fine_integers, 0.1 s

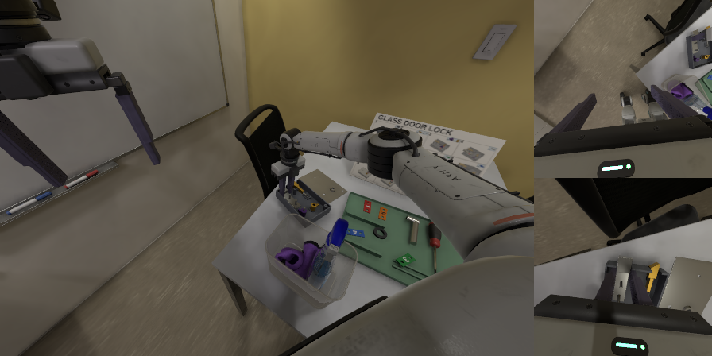R 597 -311 27, 0 0 -100, 19 -98 0, 29. L 465 121 407, 0 0 -100, 0 -100 0, 128. Base. Head -23 43. Camera 146 -32 596, 67 -29 -68, -39 -92 0
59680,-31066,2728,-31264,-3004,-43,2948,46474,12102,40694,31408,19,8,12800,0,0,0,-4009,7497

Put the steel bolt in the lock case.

59591,-31025,2628,-31273,-3003,-14,4448,46479,12106,40690,31408,19,4,12800,0,1,0,-4003,7497
